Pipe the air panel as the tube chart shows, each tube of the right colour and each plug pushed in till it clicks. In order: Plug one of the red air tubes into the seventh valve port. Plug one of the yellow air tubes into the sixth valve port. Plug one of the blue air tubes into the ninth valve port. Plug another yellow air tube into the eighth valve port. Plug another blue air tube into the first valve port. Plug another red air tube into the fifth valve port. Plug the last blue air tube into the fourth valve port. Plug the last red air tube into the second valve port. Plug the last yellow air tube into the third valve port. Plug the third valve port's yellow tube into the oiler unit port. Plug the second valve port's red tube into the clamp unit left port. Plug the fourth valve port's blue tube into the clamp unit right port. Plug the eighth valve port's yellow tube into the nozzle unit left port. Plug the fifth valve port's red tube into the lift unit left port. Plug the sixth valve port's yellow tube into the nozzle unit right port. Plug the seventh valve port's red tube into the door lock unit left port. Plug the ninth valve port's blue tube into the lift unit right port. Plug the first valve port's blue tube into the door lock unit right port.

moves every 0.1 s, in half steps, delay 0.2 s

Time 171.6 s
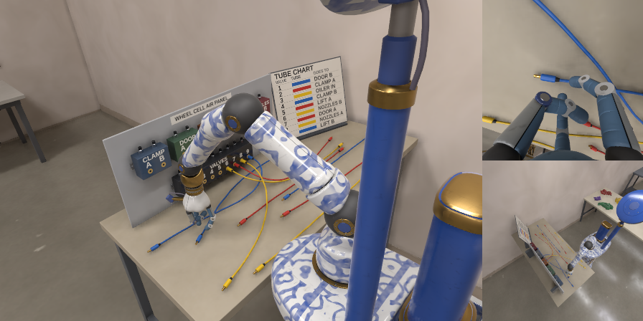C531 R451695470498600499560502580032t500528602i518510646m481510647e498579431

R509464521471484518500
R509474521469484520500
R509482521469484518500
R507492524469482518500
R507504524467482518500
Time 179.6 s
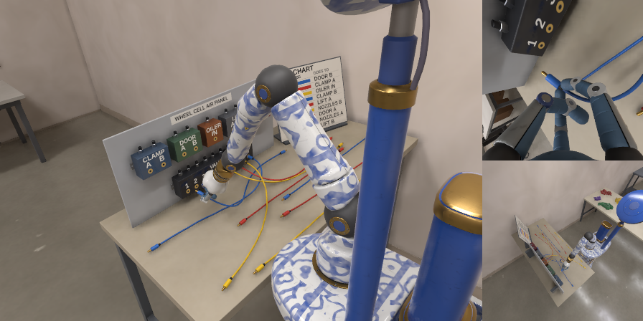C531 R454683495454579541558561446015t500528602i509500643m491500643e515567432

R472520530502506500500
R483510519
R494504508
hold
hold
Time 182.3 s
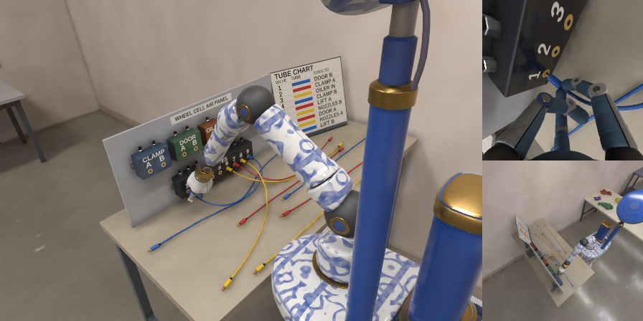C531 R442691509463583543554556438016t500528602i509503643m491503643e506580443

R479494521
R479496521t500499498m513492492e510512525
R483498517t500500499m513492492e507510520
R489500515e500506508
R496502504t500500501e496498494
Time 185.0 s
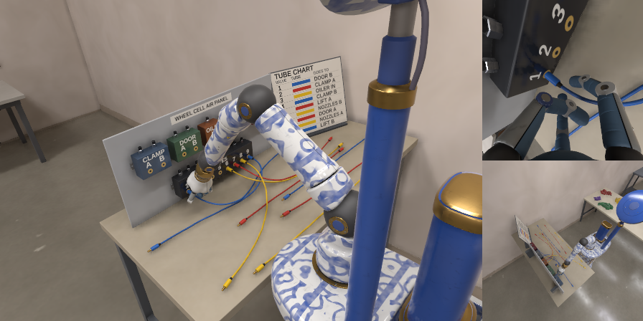C531 R443688507463582543554557438031t500528601i519510646m481510646e509575441

R549474485500468502500
R548492491500462502500
R546500493500460502500
R546502493500460502500
R544502495502460504500e641544584
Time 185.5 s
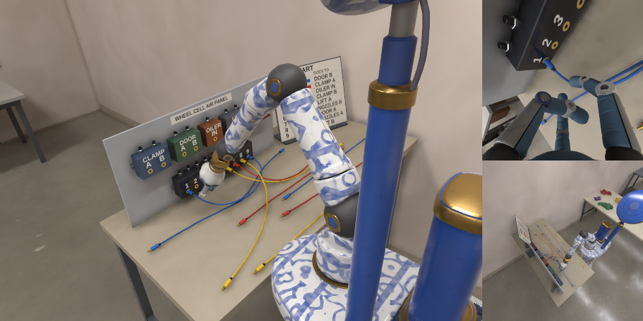C531 R454681502453582534565558451031t500528602i519510646m482510646e527569447

R544500497502460506500i499501501e651566583
R544500495500460506500e657592579
R544500497500460506500e650608565
R544502497500460504500e631618548
R542502499498460504500e610616534
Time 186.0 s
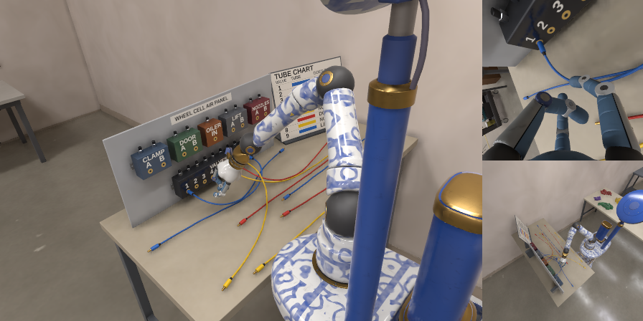C531 R467681499442580514577560480031t500528602i518511647m482510646e570586470

R542504499498460506500
R542506498498460506500
R542508496498460504500
R542510496498460502500
R540512496498462502500
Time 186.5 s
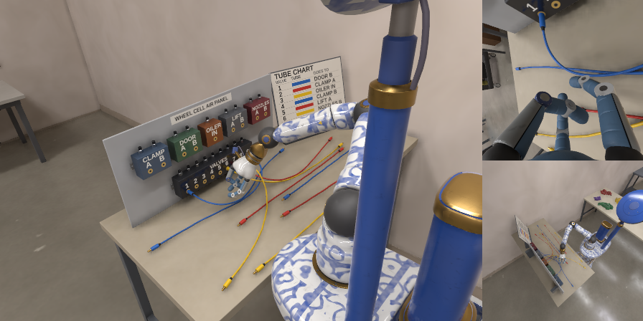C531 R478682498437578492577563509031t500528602i518511647m482510646e592613475

R540514498498462504500
R540514498498462504500
R540514498498462502500
R540512496500462502500
R538516494500462502500
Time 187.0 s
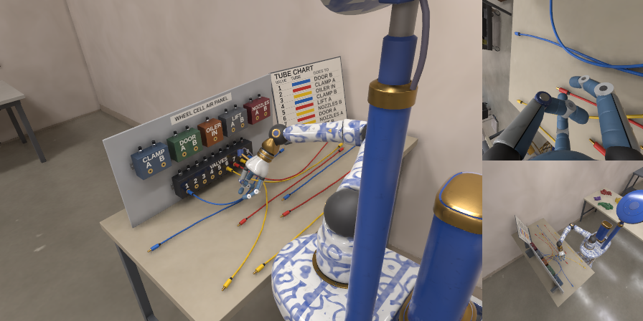C531 R489686496442575469567566534031t500528602i518511647m482510646e597628476

R527526486498464500500
R515538479498468500500
R497542476500480500500
R487536479
R489518487500498498500
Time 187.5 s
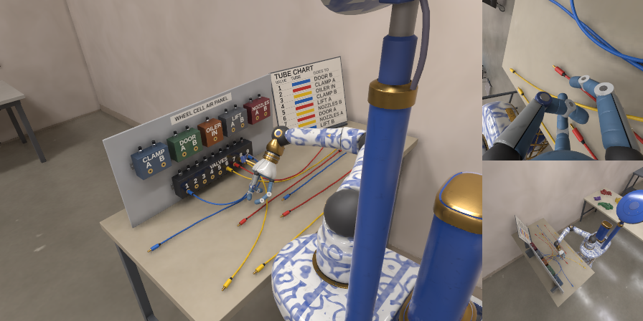C531 R497693492452574452551568553031t500528602i518511647m482510646e594636477

hold
R500500500
hold
hold
R491516490500498500500
R481530483500496500500
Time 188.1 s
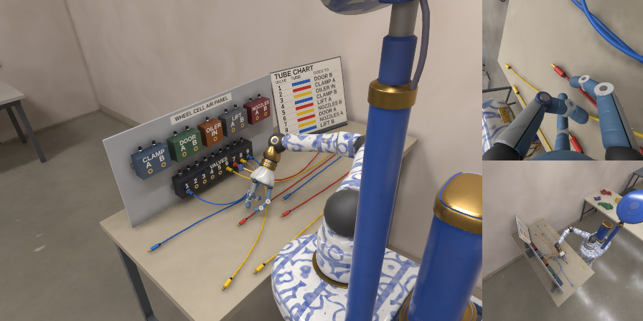C531 R495696489454574451551567554031t500528602i518511647m482510646e593637478

R479532481500496500500
R483528483
R487522485
R489518489
R494512492i501501500m500501501
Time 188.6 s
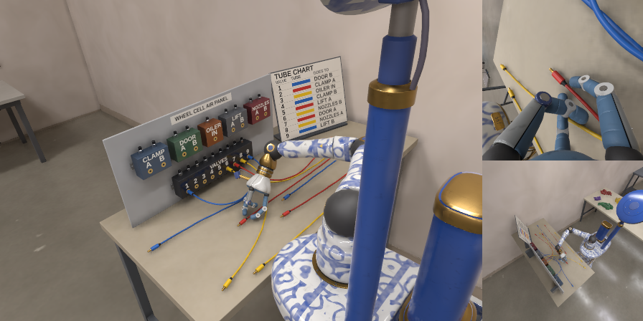C531 R491703485455574450549567555031t500528602i518510647m482510646e590641479

R496508496500498500500i504505501m498504502
Ri506509503m497508504
Ri508512504m496511504
Ri492502501m511501500
Ri486495495m516496493
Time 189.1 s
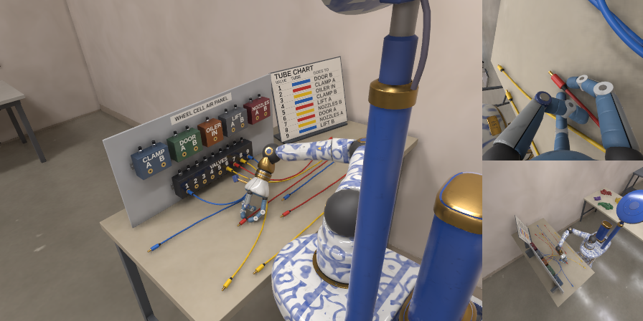C531 R490704484456574450549567556027t500528602i516508645m484507645e589641479

hold
Ri494500498m506499497
Ri496503500m507502498
Rm508501498
Rt500500498i498504500
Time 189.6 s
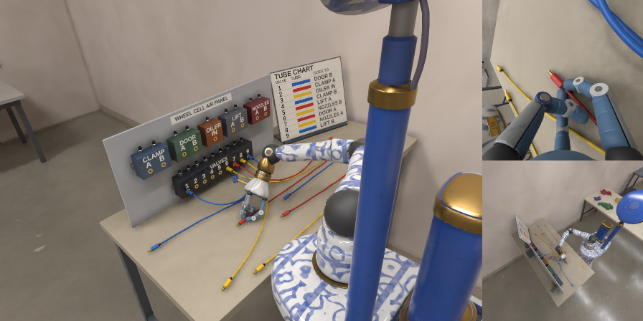C531 R489705484456574450549567556017t500528602i510504644m491504643e589642479

Rm508500497
Ri498504500
R500502500i499504500
Ri499504501m506499498
Rt500500501i500504501
hold
Rt500500502i489497498m514494493
Ri484495491m515492489
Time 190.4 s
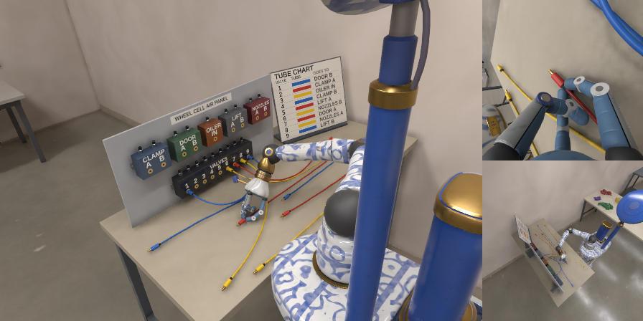C531 R490705484455574450549567556018t500528601i512505644m492505644e589642479

Rm515493490
Rt500500498i485498492m514496490
Ri486501494m514499492
hold
hold
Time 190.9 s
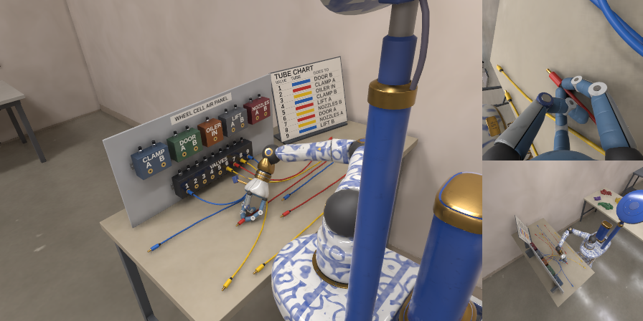C531 R490705484456574450549567556015t500528601i511501644m493501643e589642479

Ri486500493m514498492
hold
hold
R504472504500502500500
R506446508500504500500
R505442514500516500500
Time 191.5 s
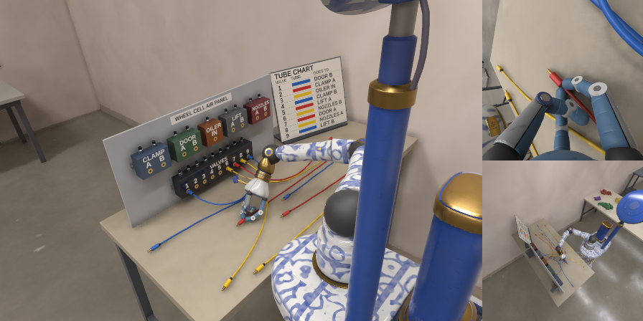C531 R490703484455574450549567555015t500528601i511502644m493501643e590640479

R501452522500530498500
R497462524500536498500
R497468524500538500500
R497472522502538500500
R497472522502538498500
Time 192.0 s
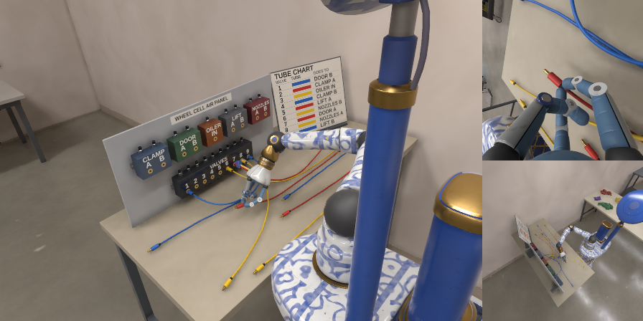C531 R490691490445575463563566541015t500528600i511502644m493501643e596631476

R497472522500538498500
R497474524500538500500
R497478524500538500500
R497480524500538500500
R496484526502538500500
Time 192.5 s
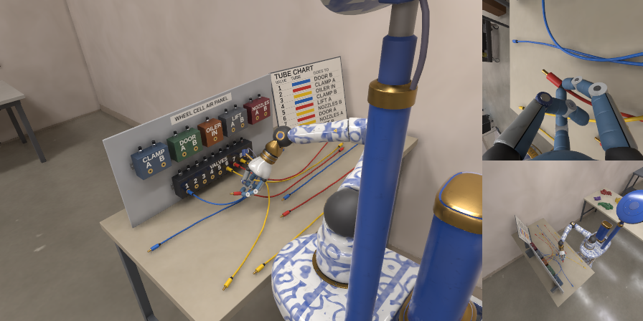C531 R489684497437576483573565519015t500528600i511502644m493501643e600622473

R496486528502538498500
R496490528500538498500
R498494528500538498500
R498498530500540498500
R496500530500538498500
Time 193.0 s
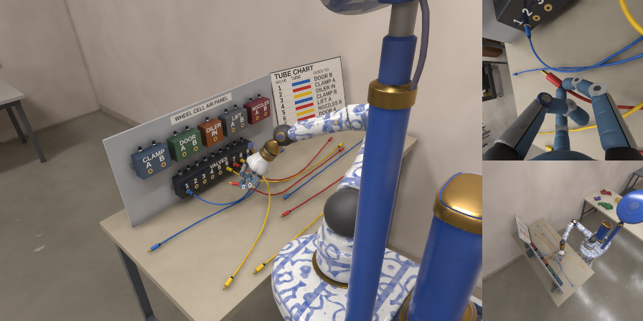C531 R488681506437577508576564489015t500528600i511502644m493501643e597603468

R496500530500538498500
R496500532500538498500
R496500532500540498500
R496500532500540498500
R494498532500538498500
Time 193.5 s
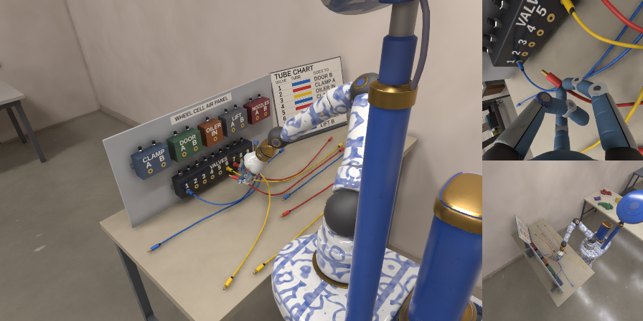C531 R487681515445578529569562463015t500528601i511502644m493501643e575580463

R490498537502536498500
R481506545502530498500
R469516550502522498500
R469524544500514498500
R472524532
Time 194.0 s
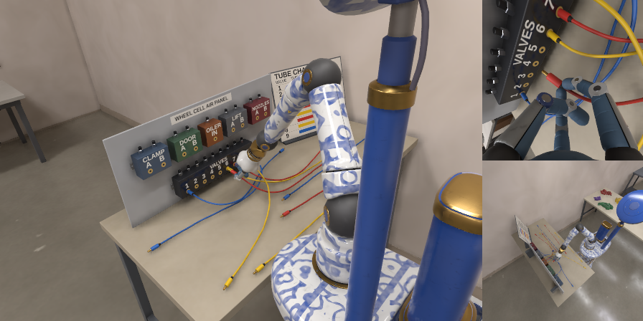C531 R483683526455578543556562445015t500528600i511502644m493501643e544572457

R485516517
hold
hold
hold
R488514509493506490500
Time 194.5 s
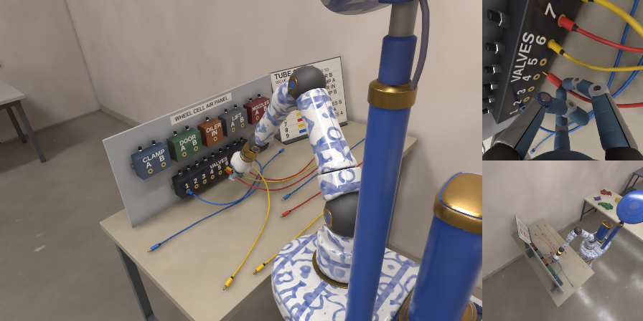C531 R479686530457579544555562444015t500528601i511502644m493501643e539575460

R477526517485512485500
R475524524485510487500
R479514521492506492500
R487504511496504496500
hold
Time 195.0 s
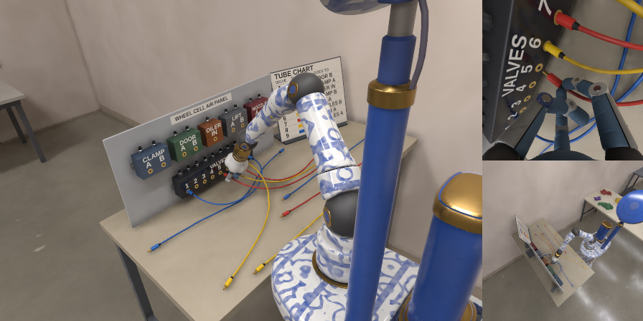C531 R475691535467586539556551435015t500528600i511502644m493501643e540583467

hold
R500500500
hold
hold
hold
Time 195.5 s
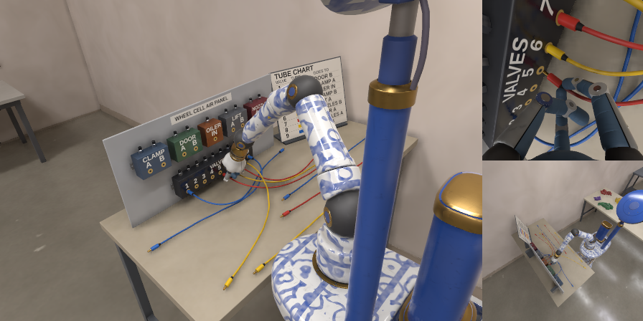C531 R474692535468586539556550434015t500528601i511502644m493501643e539584468

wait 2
R498498502500498502500
R496496502502498502500
R494496504
R492498504
R494500506
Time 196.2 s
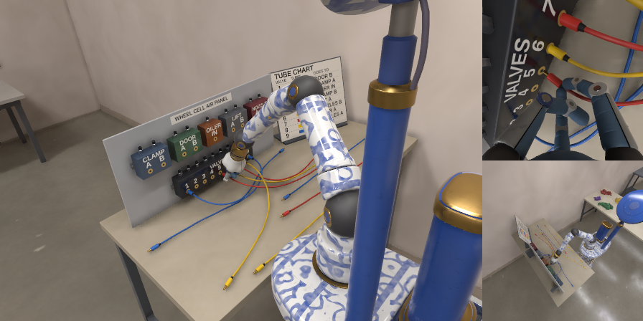C531 R473691535467586540556552435015t500528600i511502644m493501643e539584468

R494500506
R491496511
R485494515
R481492519
R479492521
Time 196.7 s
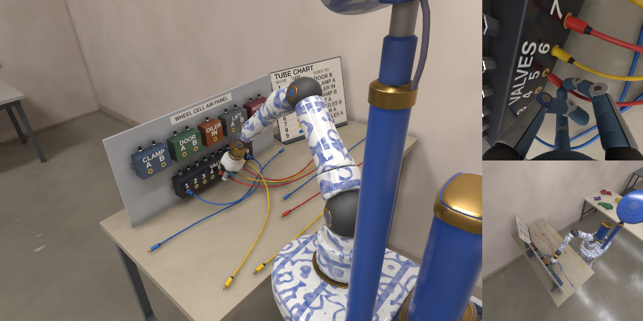C531 R472691537467586539556551435016t500528601i511504644m494503643e539586469

R479496521
R479498521
R483498517m513490491
R489500513t500500501m513488491
R498502502e494494494
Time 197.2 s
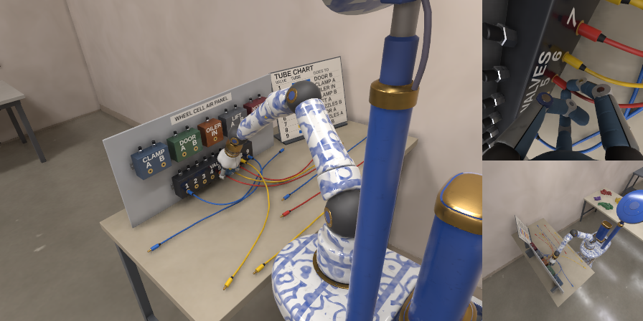C531 R469690540468586539556551434023t500528600i512511645m494512644e539589471

R506502494t500500502e495484488
R511506487i485492492
R515508485
R511506489
hold
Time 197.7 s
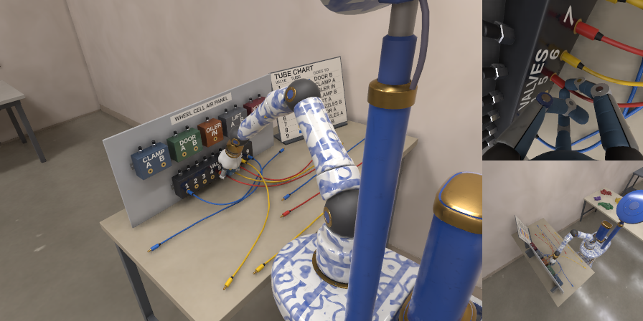C531 R470690539467586540556551435017t500528602i512505644m494505644e538586470

hold
hold
hold
Rt500500499i507504499m493504499
hold
Ri507504499m493505499
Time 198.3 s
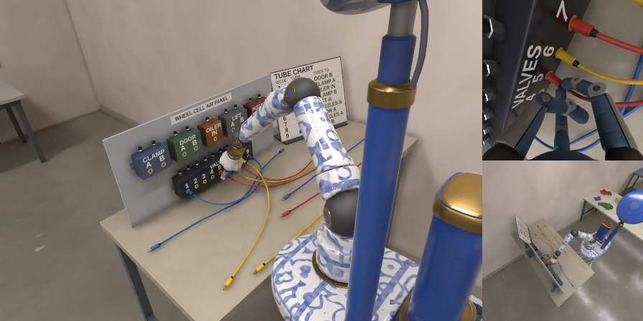C531 R471691538467586540556552435015t500529602i511501643m493501642e538586469

Rt500500501i509507501m490507503
Ri505506503m492506504
Rt500499498i501505503m495505504
Ri498502503
Rm501501501
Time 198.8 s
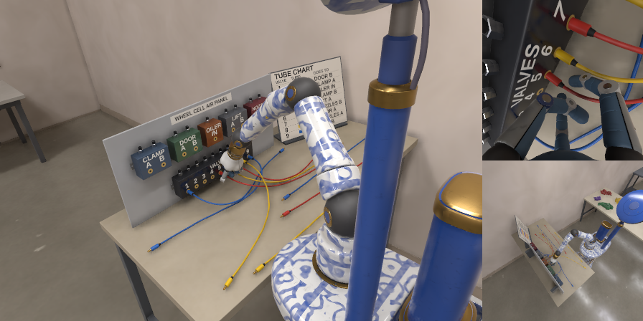C531 R471691538467586540556552435032t500528602i521509645m481509645e538585469

Rm501500501
Ri499500501
Rt500500501
hold
R502496496t500501502
R511476487
R523456479500498500500
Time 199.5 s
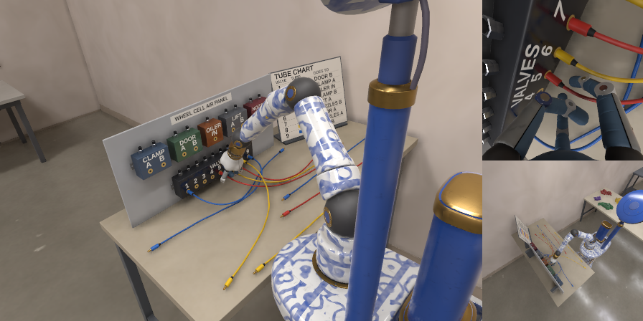C531 R471691537467586540556552435031t500528601i518510647m482510647e538585469

R540450474500490502500
R555456475500480502500
R559474484500470502500
R558492493500462504500
R556500497500460506500
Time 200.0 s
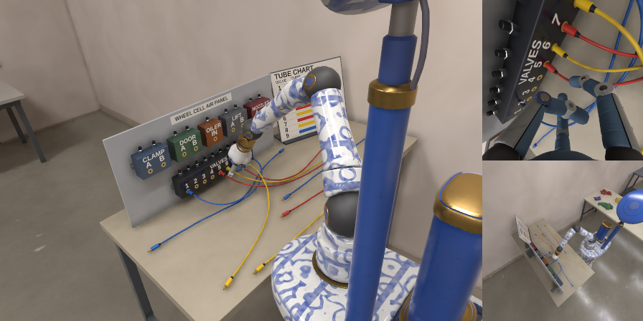C531 R482680531461585536563553443031t500529602i518510647m482510647e556578465

R558500499500462506500
R558500497502462506500
R558502499502460506500
R556502499500460506500
R556502499500462506500
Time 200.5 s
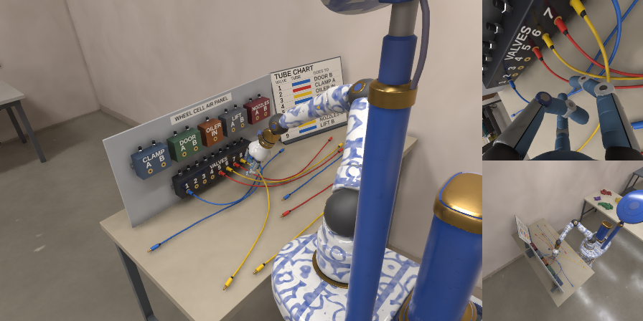C531 R496680530449583522576556467031t500529602i518510647m482510647e582590469

R556504499500462506500
R554506497500462504500
R554508497500462504500
R554508497498462504500
R554510499498462504500
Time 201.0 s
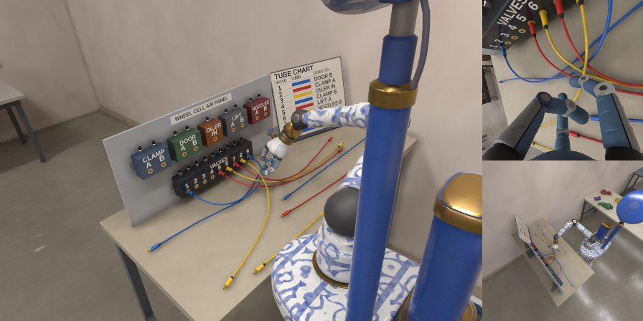C531 R512682528440580501580560498031t500529602i518510647m482510647e603613468

R552510499498462504500
R552512497498462504500
R552514497498462504500
R552514499498462502500
R550514499498462502500
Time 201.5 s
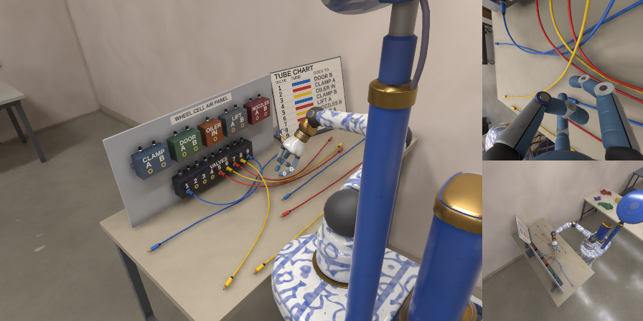C531 R526684527440577479573564525031t500529602i518510647m482510647e605625470

R550514497498462502500
R548516495498462502500
R537528488498464502500
R521540481498470502500
R503540480498480500500
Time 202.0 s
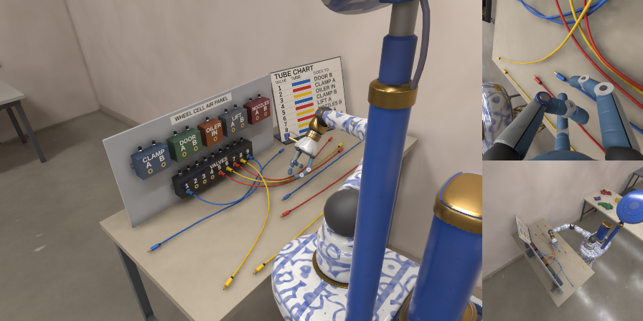C531 R539689525448574458558567547031t500529602i518510647m482510647e599632474

R489534481
R489520487
R496506496
hold
hold
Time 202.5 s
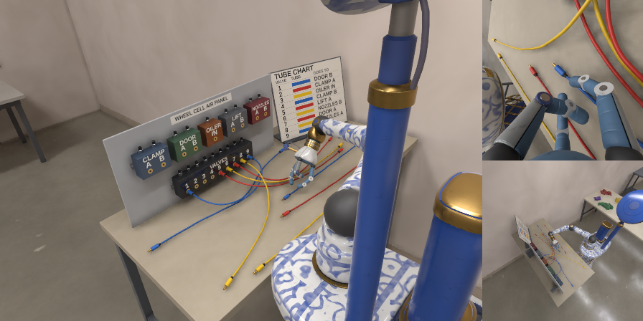C531 R539696521452574453553567551031t500529602i518510647m482510647e599636475

hold
hold
R489516491
R481534481502500498500
R479536479
R483532481
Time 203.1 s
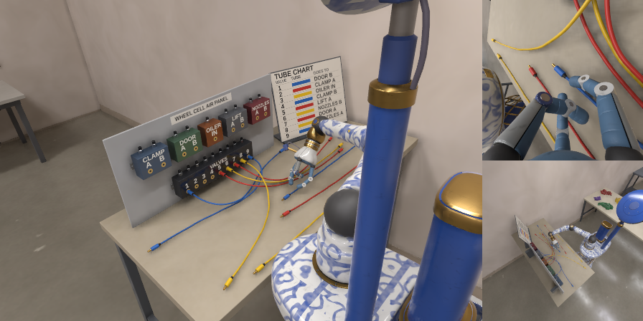C531 R537699519452574453553567551031t500529602i518510647m482510647e599637474

R485526485
R487520489
R492514492i501504501m499504501
Ri504509502m497509503
Ri506515504m495514505
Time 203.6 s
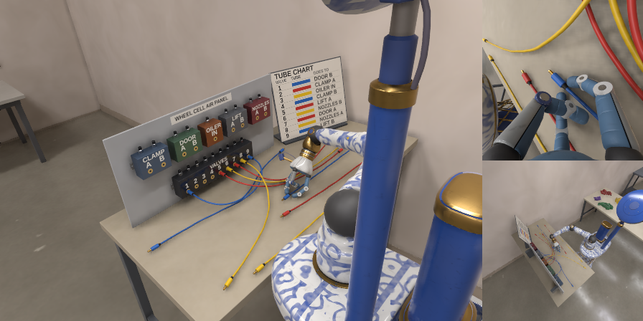C531 R533705515452575454554566552026t500529602i516505645m484505644e600639474

Ri508520505m494518505
Ri492507501m509506501
Ri484498494m516498494
hold
Ri492501497m507500497
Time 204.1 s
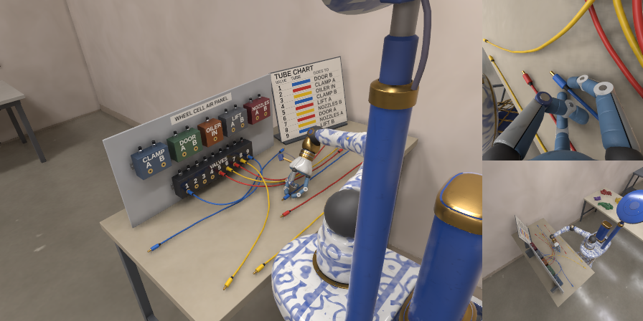C531 R533704515452575454554566552027t500529602i516508645m485508645e600639474

R498506498i494504499m506503499
Ri495505500
Ri496505500
Ri497505501m505503500
Rt500499498i498505501
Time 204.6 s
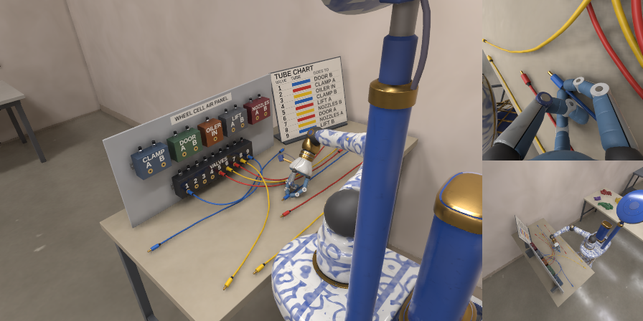C531 R533705515452575454554566552017t500529602i510505643m491504643e600640474

Ri499505501m504503500
Ri499505501m503503500
Ri500506502m502503501
Ri501506502
Rt500500501i487498497m513496494
